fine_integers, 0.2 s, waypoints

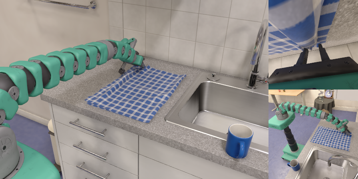R 984 54 24, 76 1 -65, -1 100 1, 36. Camera -257 -625 713, 74 43 -51, 49 -87 -1
98380,5418,2399,-57,22824,96,3606

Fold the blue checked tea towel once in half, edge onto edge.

97150,5621,4928,-85,22999,35,3606
